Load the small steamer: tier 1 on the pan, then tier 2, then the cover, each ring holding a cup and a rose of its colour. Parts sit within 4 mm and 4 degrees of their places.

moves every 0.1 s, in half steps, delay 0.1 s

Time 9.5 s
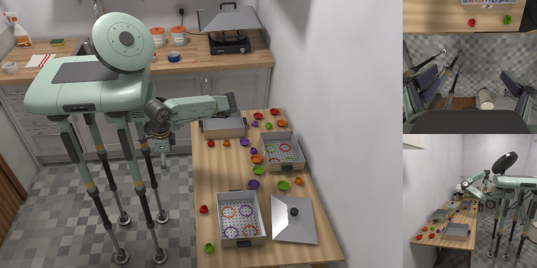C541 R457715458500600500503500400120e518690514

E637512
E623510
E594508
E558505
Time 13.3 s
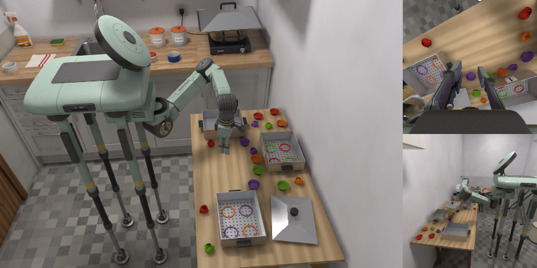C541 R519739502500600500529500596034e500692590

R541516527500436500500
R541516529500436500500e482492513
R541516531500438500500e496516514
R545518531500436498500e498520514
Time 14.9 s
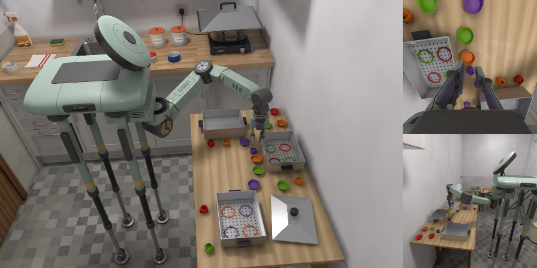C541 R559756531499600500400499504024e497698596

R553548537
R529544521
R512528508
R504510502
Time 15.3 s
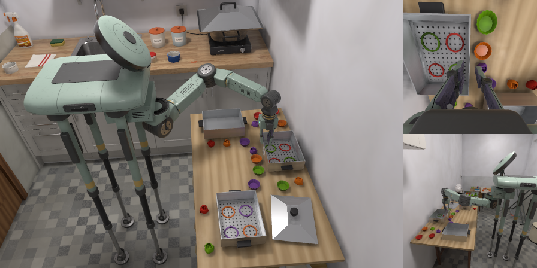C541 R570765539499600500400499494024e500703596

hold
hold
R500522504500502500500
R498546508500504500500e502530510
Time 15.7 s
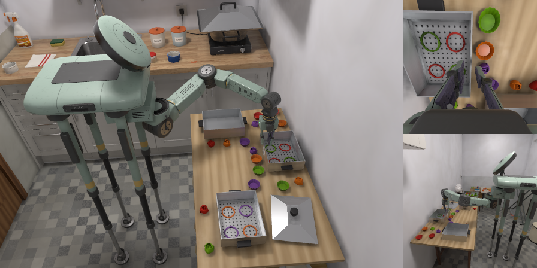C541 R571767539500600500400500495024e500704596

R498566508
R498568502500500500492
R500556500
R500538498
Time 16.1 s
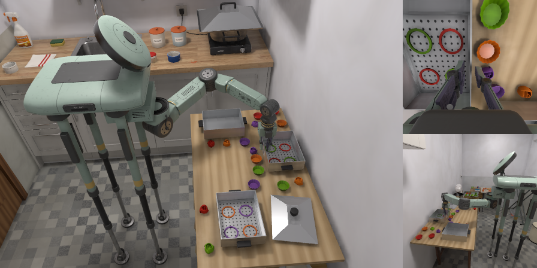C541 R571780540500600500400500496020e501710597

R500520500
R500508500
hold
hold
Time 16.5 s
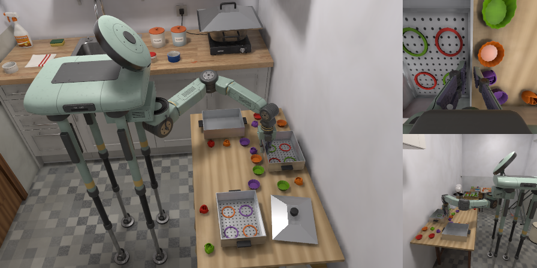C541 R571783540500600500400500496016e501713598

R500500500500500500484
hold
hold
hold
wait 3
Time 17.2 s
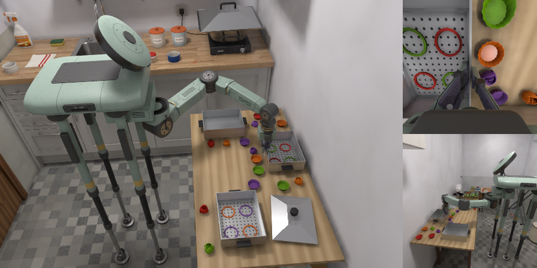C541 R571783540500600500400500496003e501713598

hold
hold
hold
hold
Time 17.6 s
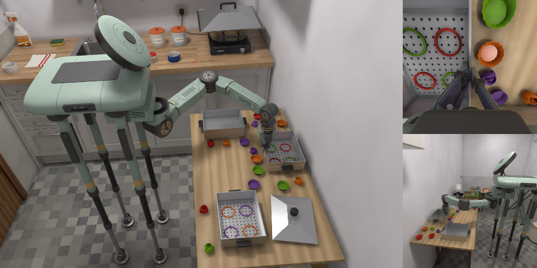C541 R571783540500600500400500496003e501713598

hold
R498470502
R494442506500502498500
R481428525500510496500
R465432547500520494500
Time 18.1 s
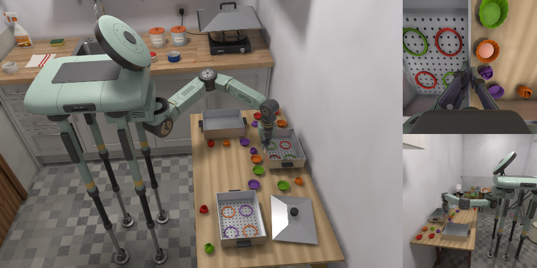C541 R570776541500600500400500497003e500710598

R452446571500532496500
R448462581500542496500
R452472585500548498500
R458474581500548498500
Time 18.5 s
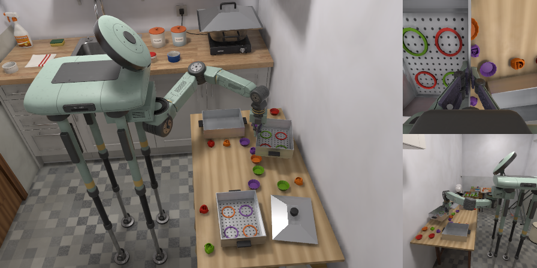C541 R560767556502600499403502523003e487705607

R466478575500546498500
R470480575500548498500
R472482573500548500500e449518527
R476484567500546498500
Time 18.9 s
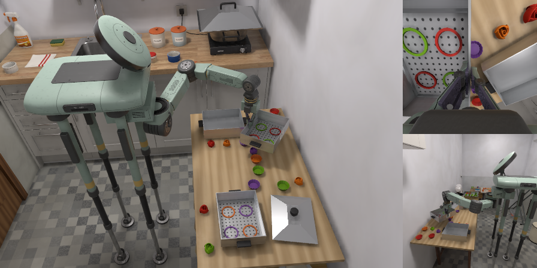C541 R553762572502600498417502555003e473706615

R480484565500546498500
R482484564500548498500
R484486562500548498500
R484488562500548498500
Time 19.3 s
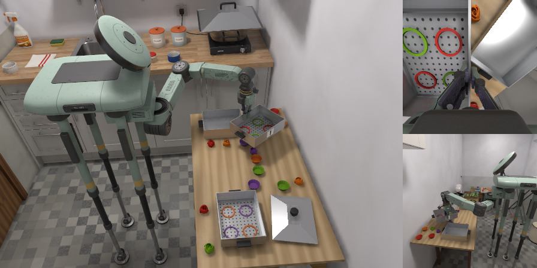C541 R549760585501600498440502580003e465709619

R484488560498546498500
R482488558498546500500
R480488557500548500500
R476490559500548498500
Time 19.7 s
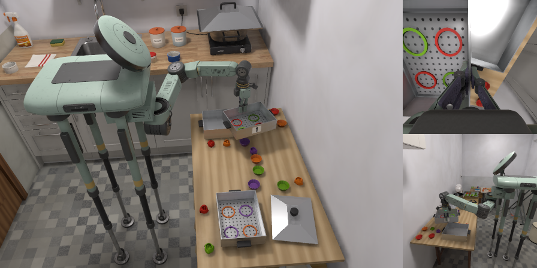C541 R545757597500600498471502596003e459712621

R466494557498536498500e456502509
R461502553498524500500e446488506
R467510537e458484503
R477516519498504500500
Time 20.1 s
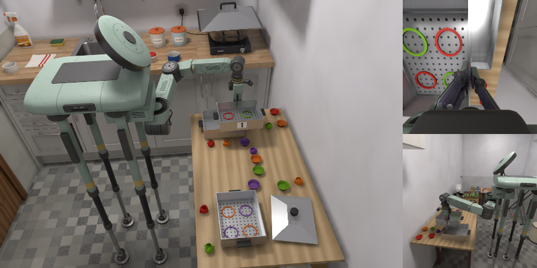C541 R538757609500600498495502600003e451711622

R490512506
R496504502
R500498500
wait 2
R480500513
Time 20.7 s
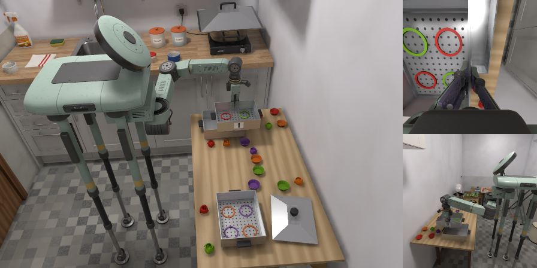C541 R536760610500600498495502600003e447711623

R459500529
R445502540
R443502544496500502500
R441506542
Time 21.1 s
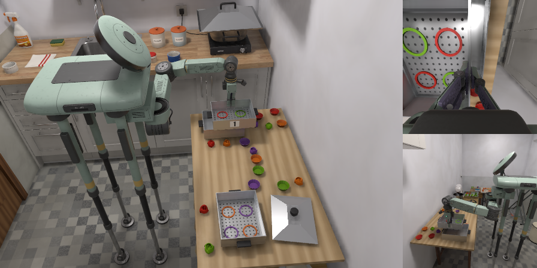C541 R530760615500600498495502600003e440712623

R445508540
R459516529
R480520515
R492514506
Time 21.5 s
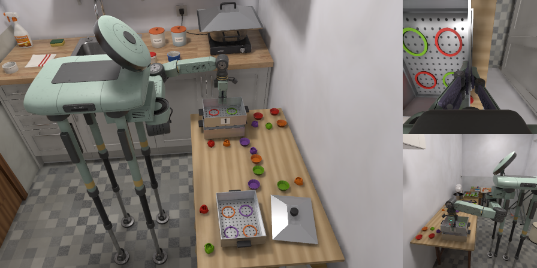C541 R519762623500600497495503600003e430714623

hold
hold
hold
R502504500
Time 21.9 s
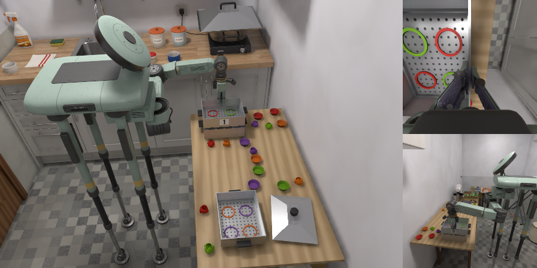C541 R518765624499600497495503600003e429715623

R502508500498500498500
R502512498
R500512498
R500514500
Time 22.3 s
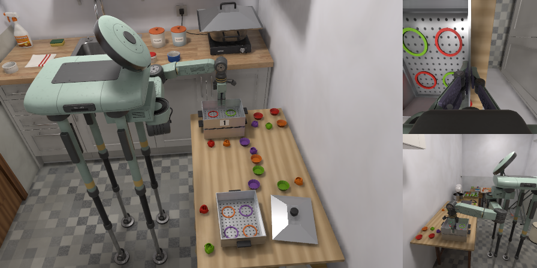C541 R518766624500600497495503600003e428716623

R500512500
R500506500
hold
R500500500498500500500
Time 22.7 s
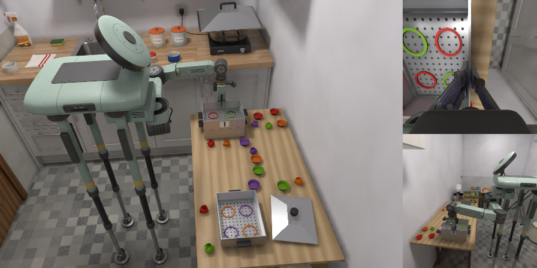C541 R518769624500600497495503600003e428717624

hold
R500502500500500500514
hold
hold
hold
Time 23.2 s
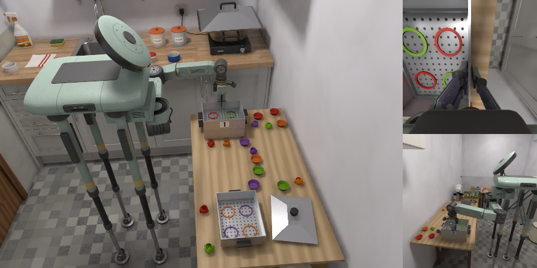C541 R518769624500600498495502600012e428717624

hold
hold
R500472500
R502444500
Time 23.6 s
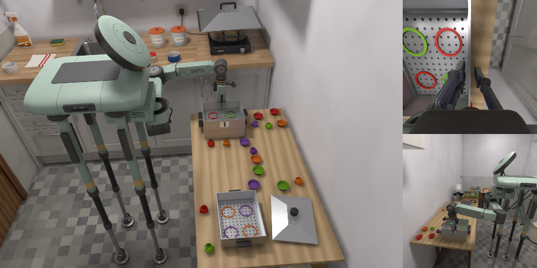C541 R518769624500600497495503600020e428717624

R508428500502502500500
R518440499500508500507
R540462499500522500500
R560486500500540500520
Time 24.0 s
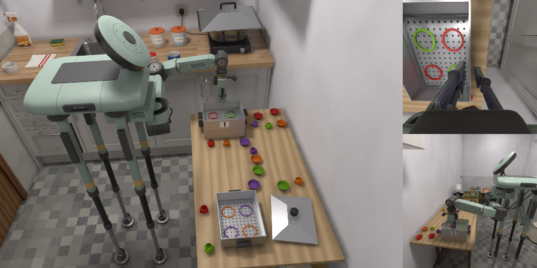C541 R520757624500600498497502600020e431711623

R572498498502554500500e574488498
R572500498502562500522e570476492
R570498498502564498500
R564500500502564498516
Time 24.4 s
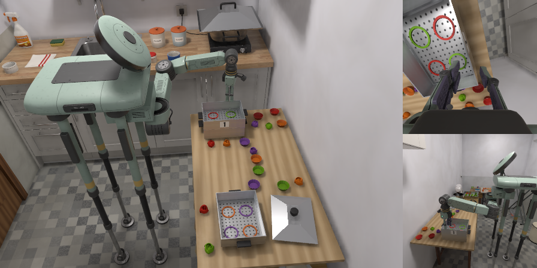C541 R533755623499600498531502595047e445708622

R560502500502562498500
R562502500502564498517
R562502500502564498500
R562502500502564498500
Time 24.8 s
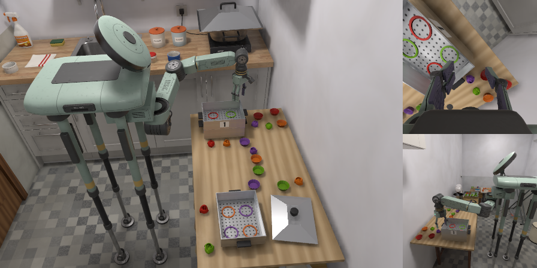C541 R547755623499600499570501571070e458709620

R564502498500564498500
R568506498500562498500
R576522498500562498500
R580542498502558498500
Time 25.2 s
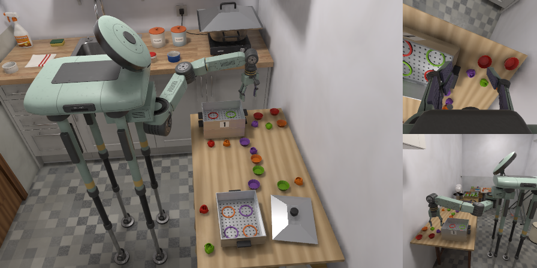C541 R560755623499600499594501534073e471711617

R572568498502540498500
R556580500502518498500
R532574501
R514554500
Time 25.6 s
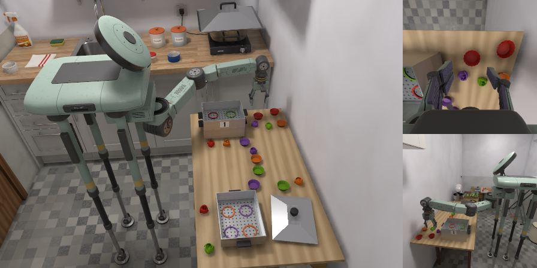C541 R574767623499600500600501505073e485717611

R502530500500500498500
hold
R500502502
hold
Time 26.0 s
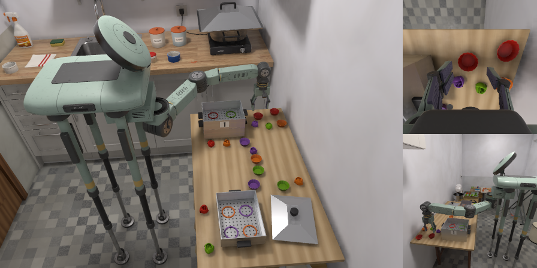C541 R576775623500600500600500505073e486721611

R500500500
hold
R500504500
R496520498
R492540498
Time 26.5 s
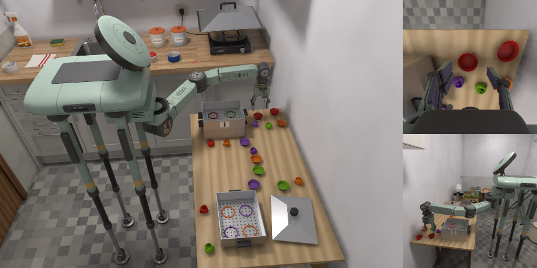C541 R576775623500600500600500505073e486721611

R492558498
R496564500500500500497
R500554500
R500534500500500500493
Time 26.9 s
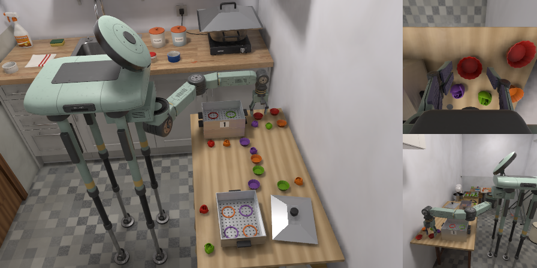C541 R575787622500600500600500505071e485726612

R500518500
hold
R500502500
R500500500500500500489
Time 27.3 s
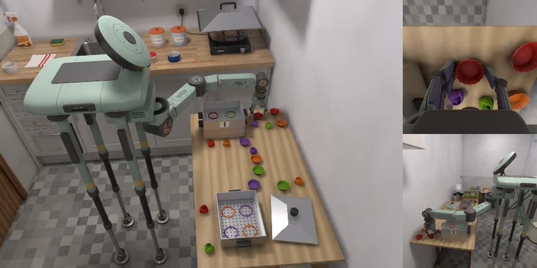C541 R575790623500600500600500505066e485728612

hold
hold
hold
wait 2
R500470500
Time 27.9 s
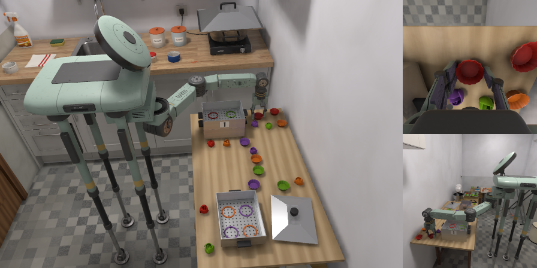C541 R575790622500600500600500505056e485728612

R500436500
R498404500
R494390498
R482386497
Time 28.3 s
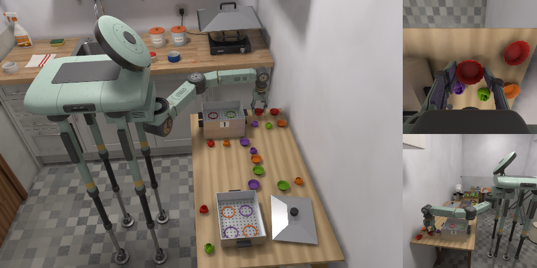C541 R574779623500600500600500505056e485723612

R464392495
R434416490
R410442483
R392462483
